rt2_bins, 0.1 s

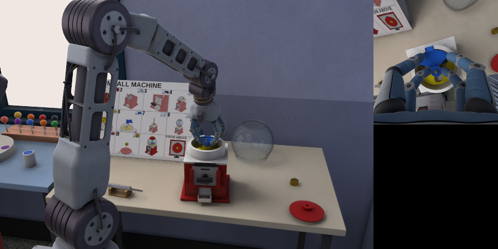R 776 -224 195, 30 -6 -95, -16 -99 1, 42, tips 18 -29 147, 18 29 147, -18 18 150, -18 -18 149. Base. Camera -308 -373 728, 89 18 -41, 19 -98 -1

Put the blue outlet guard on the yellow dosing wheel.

0 128 128 128 128 128 128 170 128 128 128 128 128 128 128 132 129 128 125 129 128 128 128
